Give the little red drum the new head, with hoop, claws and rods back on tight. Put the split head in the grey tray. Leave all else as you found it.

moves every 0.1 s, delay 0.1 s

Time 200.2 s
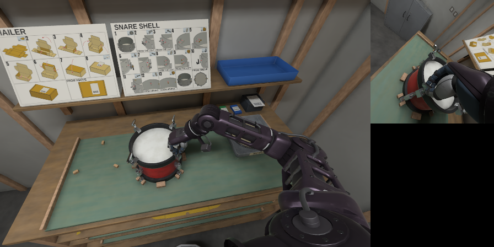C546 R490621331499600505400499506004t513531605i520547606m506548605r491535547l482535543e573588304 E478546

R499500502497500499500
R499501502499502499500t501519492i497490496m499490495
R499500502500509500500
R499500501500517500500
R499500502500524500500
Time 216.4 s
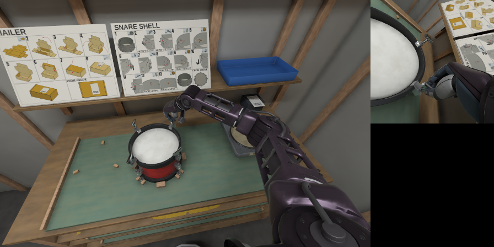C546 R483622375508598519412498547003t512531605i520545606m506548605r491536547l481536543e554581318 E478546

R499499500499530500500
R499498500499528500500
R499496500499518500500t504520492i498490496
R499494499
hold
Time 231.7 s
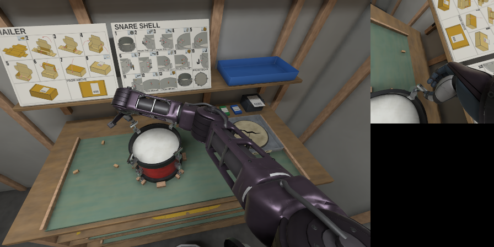C546 R440613364517597518426500568017t512525604i520554605m506554606r492534555l482533550e515574321 E478546

R512496446490474504500e535507503
R512498443490473504500
R511497445490473504500
R510497448490475504500
R508498456491479503500
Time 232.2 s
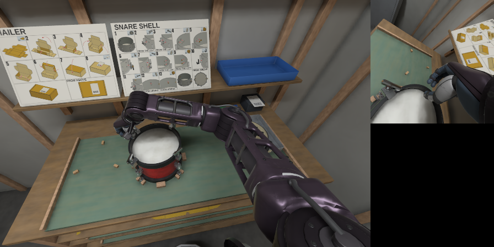C546 R445610339505600508405502531017t512525604i520554605m506554606r492534555l482533550e530577322 E478546

R506499465493483503500
R503499478496489502500
hold
hold
R499500499
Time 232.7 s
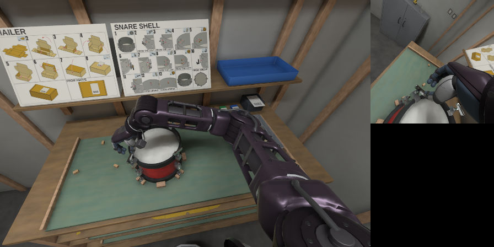C546 R447610324499600499400499506017t512525604i520554605m506554606r492534555l482533550e536580322 E478546

hold
R499501498
R498507498500504499500
R496514499500508498500
R496518499500509498500
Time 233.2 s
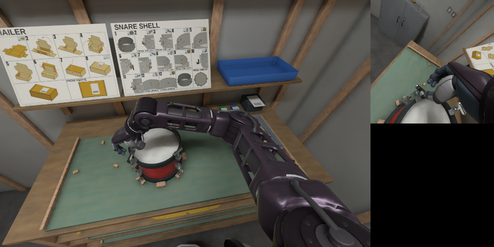C546 R447612324500600499400500510017t512525604i520554605m506554606r492534555l482533550e535580321 E478546

R496519499501507498500
R498517498501504499500
R499513498
R500508498
R499502499
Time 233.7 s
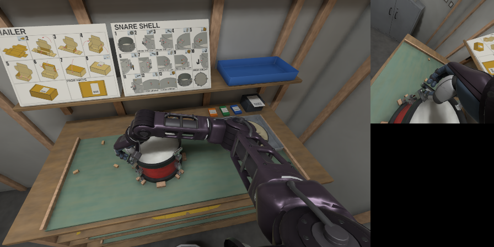C546 R446620324502600499402502518017t512525604i520554605m506554606r492534555l482533550e534585320 E478546

hold
hold
hold
Rt500505500i500496500m499494499
hold
Rt500505500i500496500m500494500
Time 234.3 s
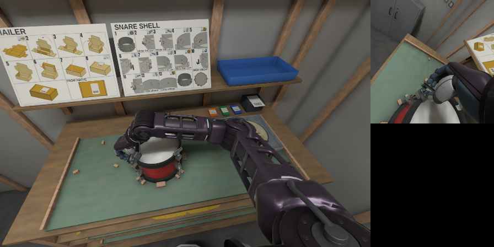C546 R446620324502600499402502518015t512526604i520553605m506553606r492534555l482533550e534585319 E478546

Ri500496500m500495500
Rt500500499i500496500m500495500
Ri500495500m500495500
R499500499i500495500m500500499
Ri500495500m500501499
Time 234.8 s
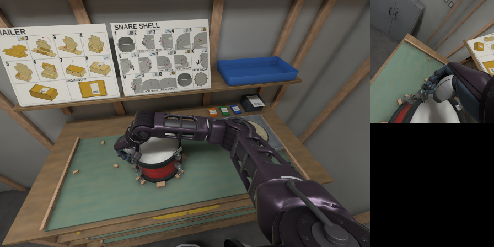C546 R446620324502600499402502518007t512527604i520546605m505545606r492534555l482533550e534585320 E478546

Rt501506499i500499499m500497499l500500499
Rt501510498i499498498m500494498r500500498l501500498
Ri499497497
Rt501510498i499496498r500500498l501500498
Rr500500498l501500498
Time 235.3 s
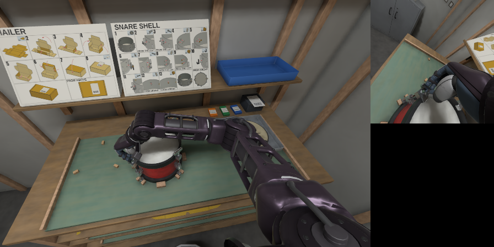C546 R446620324502600499402502518005t512528604i520545605m506545605r492534553l482533549e534585319 E478546

Rm499494498r500500498
Rt501509497r500500498l500500498
R499498499
R500498499499500501500m499494497r500500498l500500498
R501497498499500502500
R502498498499500502500
R501498498r500501498l500501498
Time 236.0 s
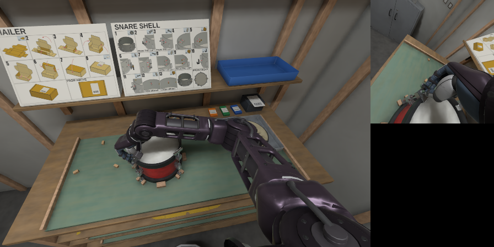C546 R447620324501600498402501518004t513529604i520545605m506545606r492534550l482533545e535585319 E478546

hold
hold
R500498499499500500500
R500498499498500499500m499493496r500501499l500501500
R499500499498500499500
